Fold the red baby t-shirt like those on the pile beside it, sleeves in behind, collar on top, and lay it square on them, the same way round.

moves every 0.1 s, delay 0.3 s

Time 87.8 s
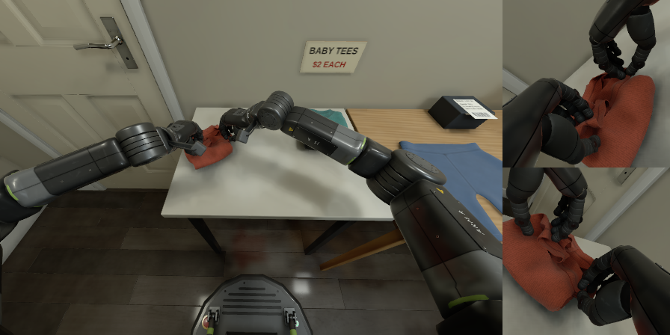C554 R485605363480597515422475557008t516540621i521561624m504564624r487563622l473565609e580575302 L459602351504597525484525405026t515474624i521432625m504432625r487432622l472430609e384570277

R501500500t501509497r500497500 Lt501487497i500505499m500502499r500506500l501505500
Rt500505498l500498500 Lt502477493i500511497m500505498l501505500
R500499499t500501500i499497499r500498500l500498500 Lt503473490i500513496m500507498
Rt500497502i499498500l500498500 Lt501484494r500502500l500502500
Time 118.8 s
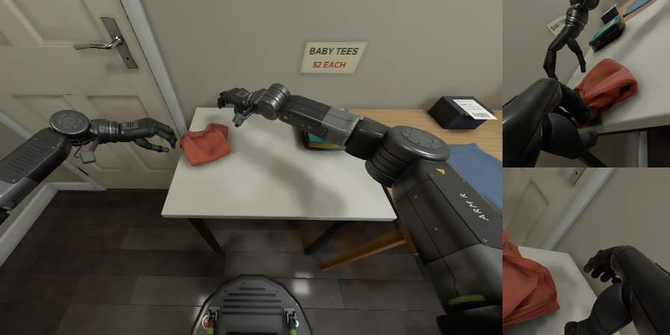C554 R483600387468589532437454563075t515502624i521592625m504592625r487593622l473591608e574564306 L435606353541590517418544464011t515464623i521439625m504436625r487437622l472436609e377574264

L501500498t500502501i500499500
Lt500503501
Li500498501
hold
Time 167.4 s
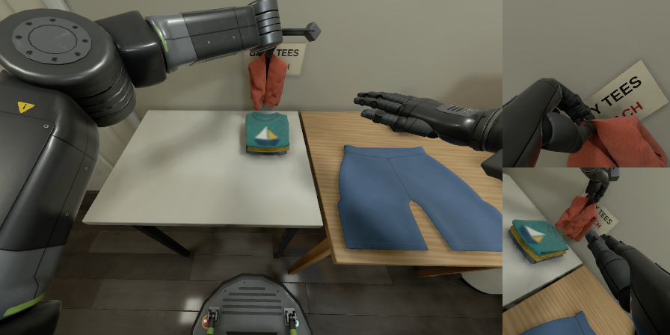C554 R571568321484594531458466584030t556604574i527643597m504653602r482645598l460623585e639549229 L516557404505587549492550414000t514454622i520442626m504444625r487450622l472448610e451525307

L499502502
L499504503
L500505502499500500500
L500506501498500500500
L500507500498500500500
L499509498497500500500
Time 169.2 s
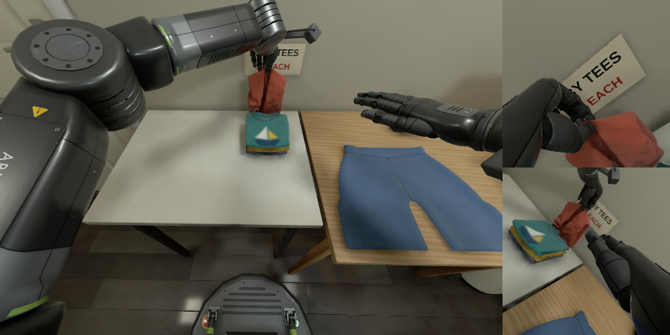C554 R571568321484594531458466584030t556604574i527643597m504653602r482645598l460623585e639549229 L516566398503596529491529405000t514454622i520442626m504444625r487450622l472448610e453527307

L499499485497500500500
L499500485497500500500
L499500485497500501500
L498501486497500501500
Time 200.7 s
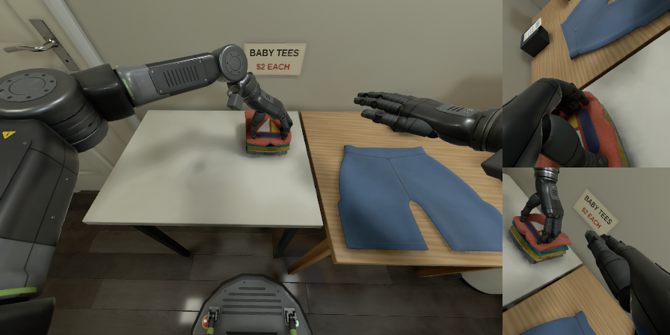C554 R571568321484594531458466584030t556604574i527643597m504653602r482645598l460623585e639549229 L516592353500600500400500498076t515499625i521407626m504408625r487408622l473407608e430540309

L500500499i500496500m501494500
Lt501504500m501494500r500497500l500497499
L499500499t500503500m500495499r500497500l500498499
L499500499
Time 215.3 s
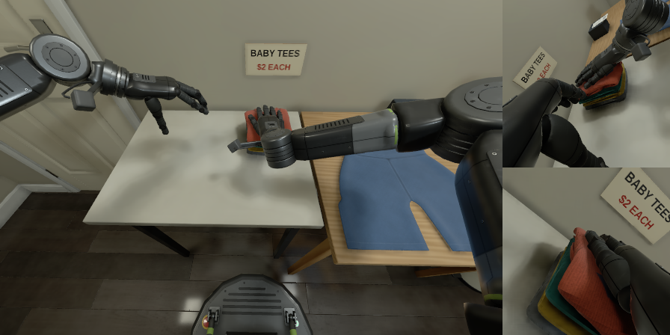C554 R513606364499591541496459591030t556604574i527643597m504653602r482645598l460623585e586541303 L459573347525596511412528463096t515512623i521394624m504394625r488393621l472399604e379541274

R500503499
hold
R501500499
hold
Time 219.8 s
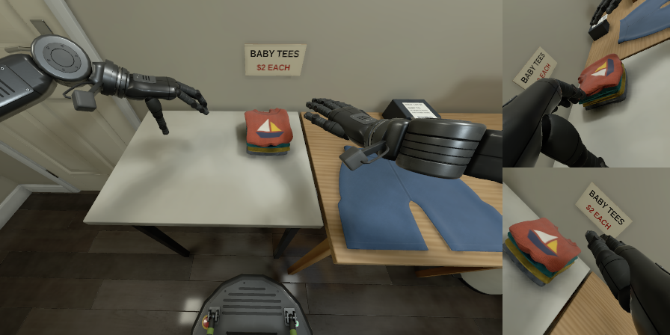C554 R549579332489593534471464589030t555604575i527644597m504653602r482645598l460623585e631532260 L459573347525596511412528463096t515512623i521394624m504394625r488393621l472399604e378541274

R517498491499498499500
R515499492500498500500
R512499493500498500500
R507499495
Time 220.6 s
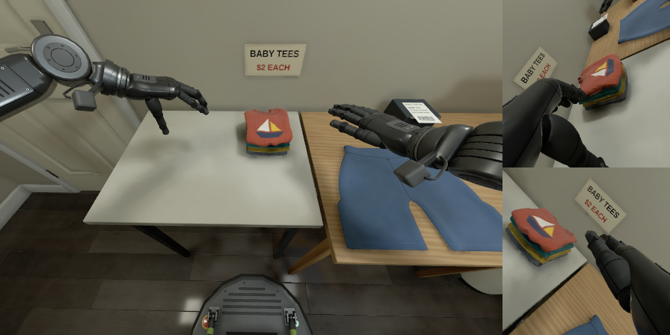C554 R561578326488594532466466588030t555604575i527644597m504653602r482645598l460623585e638541240 L459573348525596511411528463096t515512623i521394624m504394625r488393621l472399604e378541274

hold
hold
hold
hold
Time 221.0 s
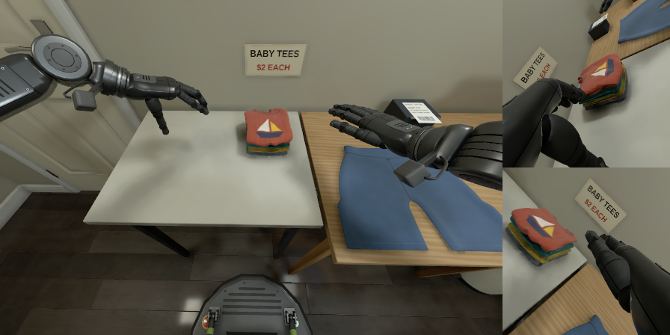C554 R561578326488594532466466588030t555604575i527644597m504653602r482645598l460623585e638541240 L459573348525596511411528463096t515512623i521394624m504394625r488393621l472399604e378541274

hold
hold
hold
hold
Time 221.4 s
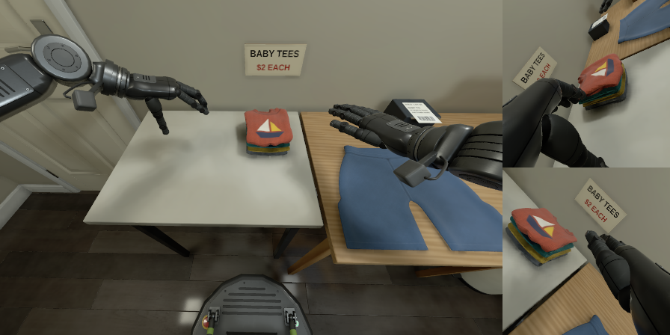C554 R561578326488594532466466588030t555604575i527644597m504653602r482645598l460623585e638541240 L459573348525596511411528463096t515512623i521394624m504394625r488393621l472399604e378541274

done
